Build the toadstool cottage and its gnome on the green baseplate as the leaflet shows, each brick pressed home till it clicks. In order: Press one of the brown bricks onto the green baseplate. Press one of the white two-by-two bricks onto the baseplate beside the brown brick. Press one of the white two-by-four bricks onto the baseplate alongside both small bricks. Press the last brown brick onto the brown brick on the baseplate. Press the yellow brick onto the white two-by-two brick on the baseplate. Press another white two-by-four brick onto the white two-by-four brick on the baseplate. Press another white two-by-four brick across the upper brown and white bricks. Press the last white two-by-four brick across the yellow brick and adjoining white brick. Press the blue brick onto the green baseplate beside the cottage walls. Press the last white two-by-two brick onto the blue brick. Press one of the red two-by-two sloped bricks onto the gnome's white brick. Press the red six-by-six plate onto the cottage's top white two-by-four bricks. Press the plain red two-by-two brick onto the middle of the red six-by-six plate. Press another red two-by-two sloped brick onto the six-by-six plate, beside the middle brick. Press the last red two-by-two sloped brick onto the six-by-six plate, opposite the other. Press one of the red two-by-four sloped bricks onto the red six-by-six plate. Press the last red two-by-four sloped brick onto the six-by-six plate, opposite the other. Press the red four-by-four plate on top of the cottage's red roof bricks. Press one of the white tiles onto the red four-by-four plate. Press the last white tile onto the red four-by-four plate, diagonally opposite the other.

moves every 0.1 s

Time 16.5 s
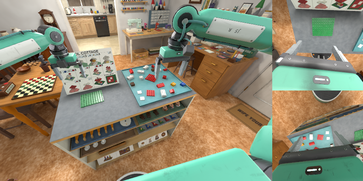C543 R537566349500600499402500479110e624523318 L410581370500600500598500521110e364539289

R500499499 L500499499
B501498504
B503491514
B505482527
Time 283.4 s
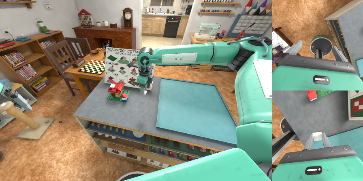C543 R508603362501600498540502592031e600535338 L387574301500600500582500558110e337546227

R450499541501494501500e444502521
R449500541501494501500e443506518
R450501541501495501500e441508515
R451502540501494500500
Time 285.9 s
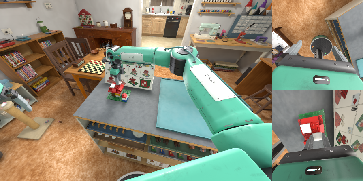C543 R468613395500600499524501597031e548546349 L387574301500600500582500558110e338546226

R498501496
R499500497
R500500498
R501501499
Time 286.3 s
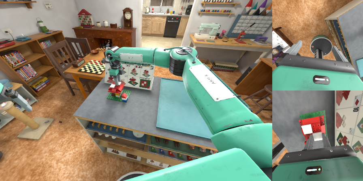C543 R467613394500600499524501597031e548546349 L387574301500600500582500558110e338546226

R501501498
hold
R500501499
R499501501
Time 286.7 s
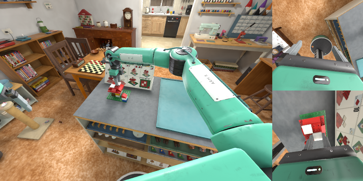C543 R467614394500600499524501597031e547546349 L387574301500600500582500558110e337546227

R501501502
R504501502
R505501499
R505501497
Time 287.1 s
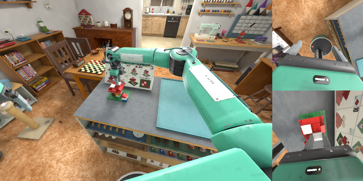C543 R468614395500600499524501597031e548546349 L387574301500600500582500558110e338546226

R502503497
R500505499
R499506499500500500500
hold
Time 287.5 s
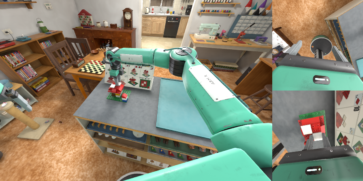C543 R468614395500600499525501597031e547547349 L387574301500600500582500558110e337546227

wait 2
R501501499
R501500499
R501499499
R501499499500500501511
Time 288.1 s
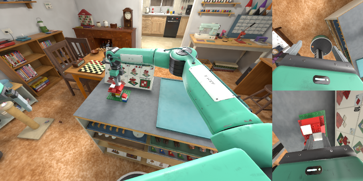C543 R468614394500600499525501597031e548547349 L387574301500600500582500558110e338546226

hold
hold
hold
R501498499
R501492499
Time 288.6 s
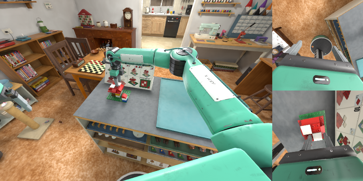C543 R468614394500600499524501597042e548547349 L387574301500600500582500558110e338546226

R502485499
R506477497
R513473494
R527472490
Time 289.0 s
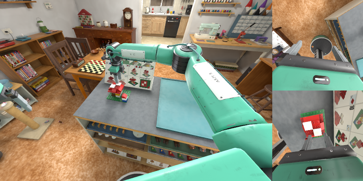C543 R470606393499600499524501597042e552542348 L387574301500600500582500558110e338546226

R541474485
R552480481500500500500e553483495
R556485479500500499538
R558488479
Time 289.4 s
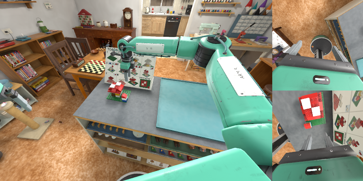C543 R489597386500600500524500597052e574535346 L387574301500600500582500558110e337546226

R556491479500500500500
R552493481
R546494483
R537495486
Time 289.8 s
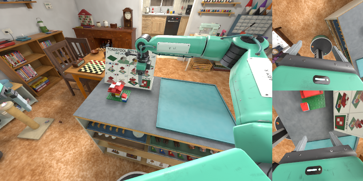C543 R511594378499600500524500597080e596533340 L387574301500600500582500558110e337546226

R528496489
R519497493
R512498496
R506499497
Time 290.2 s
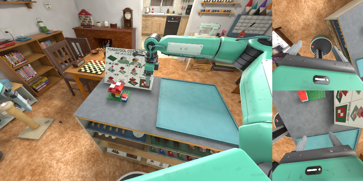C543 R519593375499600500524500597080e604534336 L387574301500600500582500558110e337546227

hold
hold
hold
hold
R495499501500500500460
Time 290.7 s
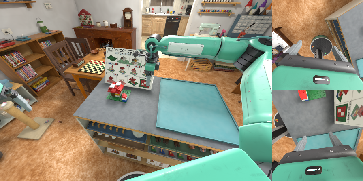C543 R520593375500600500524500597080e604534336 L387574301500600500582500558110e337546226

R488499504500500500460e486496506
R475499509500500500460
R463499513500500500460
R454500516500500500473
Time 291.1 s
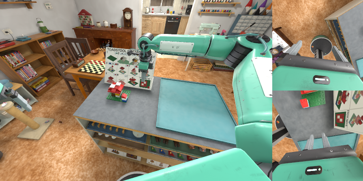C543 R509593379500600499524501597018e594533340 L387574301500600500582500558110e337546227

R448500518
R445501519
R446504518
R449508518
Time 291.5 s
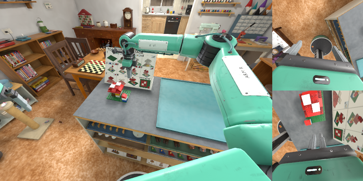C543 R487594387500600499525501597012e570534346 L387574301500600500582500558110e337546226

R453514516500500500500
R463520513
R473525510
R486525506
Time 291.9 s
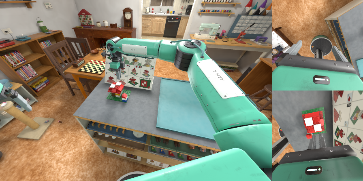C543 R470602393501600498524502597012e551540348 L387574301500600500582500558110e338546226

R495523502e488511501
R500517501
R501510500
hold
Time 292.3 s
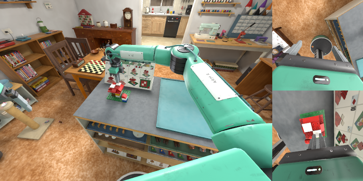C543 R468610394501600499524501597012e548544348 L387574301500600500582500558110e337546226

R501500499
hold
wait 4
R502503498
R502507497
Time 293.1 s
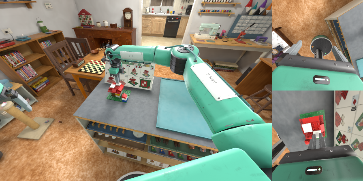C543 R468611394500600499524501597012e549544348 L387574301500600500582500558110e338546226

R501508498
R501505499
R501505499
R502505499
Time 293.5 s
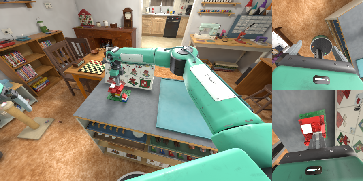C543 R468614394500600499524501597012e549546349 L387574301500600500582500558110e338546226

R502507499
R502509499
hold
hold
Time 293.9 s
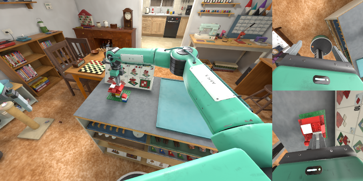C543 R468614394500600500524500597012e548546349 L387574301500600500582500558110e337546227

R501504499
R501499499
R502493499
R502486498
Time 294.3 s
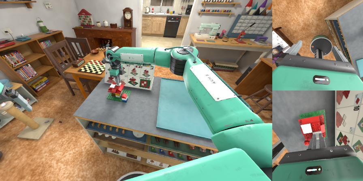C543 R468612394500600499524501597012e549545348 L387574301500600500582500558110e338546226

R506477496
R514472494
R528472490
R541476485
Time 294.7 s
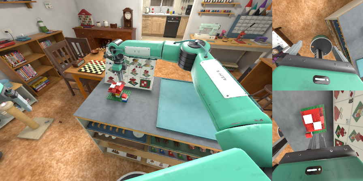C543 R476602391500600499524501597012e556540348 L387574301500600500582500558110e338546226

R551480481
R555484479500500500540
R557488479500500500540e555490489
R556491480500500500540
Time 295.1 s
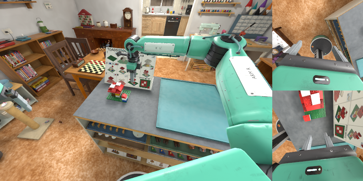C543 R499596382500600500524500597054e580534345 L387574301500600500582500558110e337546226

R551493481500500500537
R544494484
R536495487
R527496489
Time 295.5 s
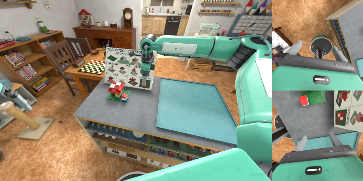C543 R515593376500600500524500597080e599533338 L387574301500600500582500558110e337546226

R518497492
R512498495
hold
R502500499
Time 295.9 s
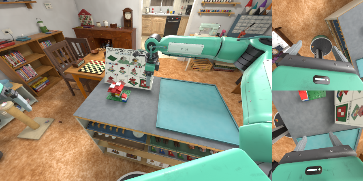C543 R520593374500600500524500597080e604533336 L387574301500600500582500558110e337546226

hold
hold
R501499499
hold
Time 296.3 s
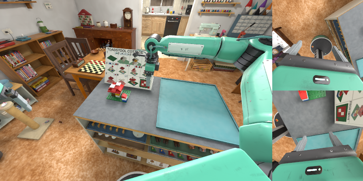C543 R520593374500600500524500597080e604534336 L387574301500600500582500558110e337546226

hold
hold
hold
hold
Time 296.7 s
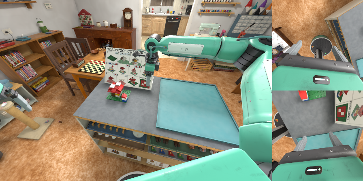C543 R520593374500600500524500597080e604534336 L387574301500600500582500558110e337546226

done
